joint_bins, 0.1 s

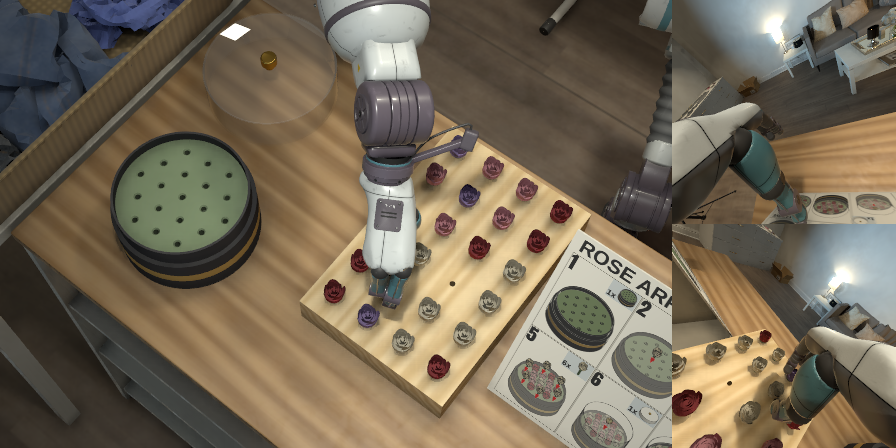R joints 44 107 -10 120 88 -45 25, 638 -473 111, 1 0 -100, 99 14 1, 32, tips 21 22 153, 21 95 155, 8 54 93. L joints 116 8 -42 89 36 -115 47, 831 -53 295, 0 0 -100, -100 0 0, 119, tips 21 13 152, 30 -130 154, 6 -130 154. Torso joints 279. Camera 1224 -334 1441, -43 -16 -89, -30 95 -3

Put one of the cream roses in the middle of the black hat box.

128 128 128 128 128 128 128 55 129 131 128 128 128 128 128 128 128 128 128 128 128 128 128 128 255 128 128 128 128 128 128 128 128 128 128
